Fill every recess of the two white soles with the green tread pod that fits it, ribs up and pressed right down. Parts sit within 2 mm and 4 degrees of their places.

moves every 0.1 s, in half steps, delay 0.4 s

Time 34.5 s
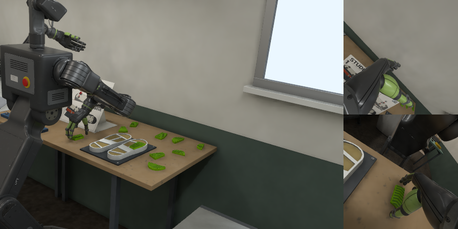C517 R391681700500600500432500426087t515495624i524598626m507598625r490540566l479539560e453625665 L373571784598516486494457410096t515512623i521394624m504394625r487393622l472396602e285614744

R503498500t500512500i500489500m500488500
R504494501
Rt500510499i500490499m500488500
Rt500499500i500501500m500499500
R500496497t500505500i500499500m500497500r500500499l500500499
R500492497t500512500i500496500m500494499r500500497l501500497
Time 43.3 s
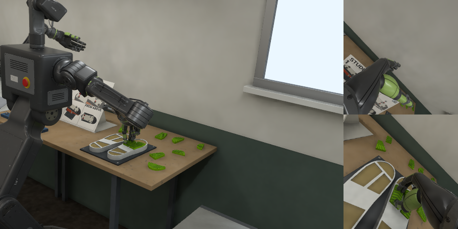C517 R458673679500600500549500587026t515525624i523566625m506566625r490540566l479539559e476609588 L373570784598516486494457410096t515512623i521394624m504394625r487393622l472396602e285614744

hold
R503508500500502500500t501495500i500507500m500507500
R509492508500510500500t501481500i500518500m500519500
R519476521501520498500t502478500i500519500m500515500
R539468548503538500500t500485500m500511500
R555472572502556501500t500497500i500504500
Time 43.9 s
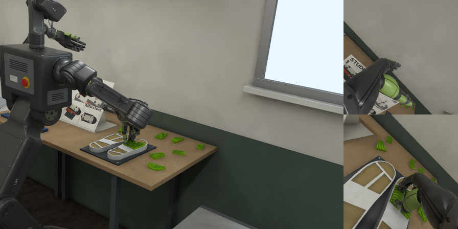C517 R458673679499600499549501587027t514525624i523567625m506567625r490540567l479539559e476609588 L372570784598516486494457410096t515512623i521394624m504394625r487393622l472396602e286614744

R566476586500570500500t499502500
R571482593500576500500i500499500e483556637
R571490596500578500500e475538646
R573496594498578499500e466522648
R565504585498570499500e462508637
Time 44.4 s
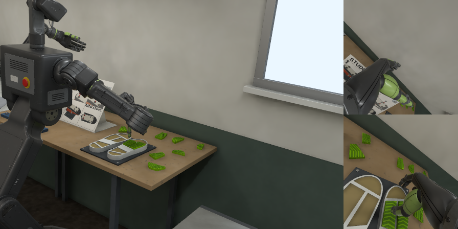C517 R469667692499600500576501565065t515506624i523587625m506585625r490540567l479539559e476617599 L373570784598516486494457410096t515512623i521394624m504394625r487393622l472396602e286614744

R555508574500562500500e460494623
R552510566501556498500e458482613
R545510558500548497500e456470606
R540512549500542497500
R530510535501532498500
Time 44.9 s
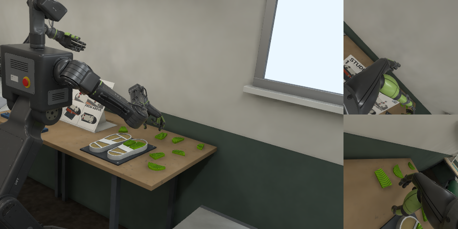C517 R488667717498600500600502500063t515508624i523586625m506585625r490540567l479539559e469627637 L373571784598516486494457410096t515512623i521394624m504394625r487393622l472396602e285614744

R519506521501520498500
R511500509
R504498501501502498500
hold
hold
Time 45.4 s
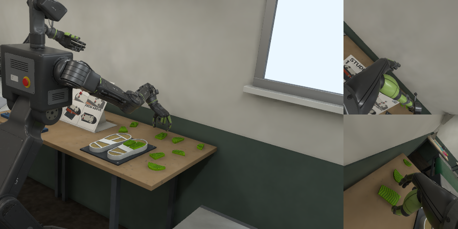C517 R499670731499600500592501461063t515508624i523586625m506585625r490540567l479539559e458619665 L373571784598516486494457410096t515512623i521394624m504394625r487393622l472396602e285614744

hold
R500520500
R499540504498498499500
R497546503
R500542500
R501532496
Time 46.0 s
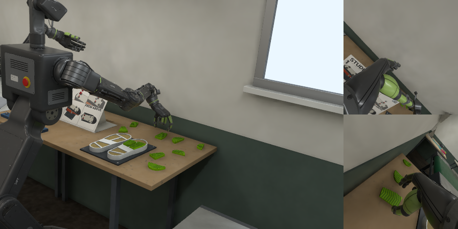C517 R500670732500600500591501459063t515508624i523586625m506585625r490540567l479539559e456617668 L373570784598516486494457410096t515512623i521394624m504394625r487393622l472396602e285614744

R499518494
R499508494
hold
hold
Rt500501500i501500500
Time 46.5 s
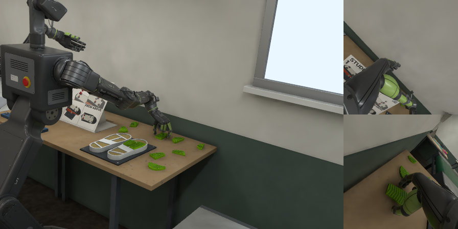C517 R500682734500600499592500460063t515508624i523586625m506585625r490540567l479539559e450617673 L372571784598516486494457410096t515512623i521394624m504394625r487393622l472396602e285614744

Rt500506500i501493500m500494500
R498500496t500512500i500487500m500488500
R497496497t500512500
R497496497t500511500i500489500m500489500
Rt500508500i500495500m500503500
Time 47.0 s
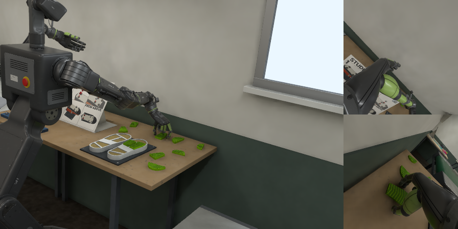C517 R500682733501600500591499460063t515508624i523586625m506585625r490540567l479539559e450617673 L372570784598516486494457410096t515512623i521394624m504394625r487393622l472396602e285614744

R498494496t500499500i500501500m500501500r500500499
R498490496t501505499i499498499m500497499r500500498
R501474496t501511497i499493498m500492498r500500497l500500498
R501456496t502516497i499491499m500491498r500500497l500500497
R501444496t501515497r500500497
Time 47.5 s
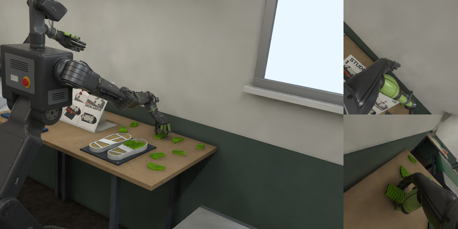C517 R500682734500600499591500460040t515518625i524572626m506574625r490540567l479539559e450617673 L373571784598516486494457410096t515512623i521394624m504394625r487393622l472396602e285614744

R500442497t501517497i499491499m500491498r500500497l501501497
R500462497i499491498r500500497
R500486497r500500497l501501498
Rr500500497l500500498
hold
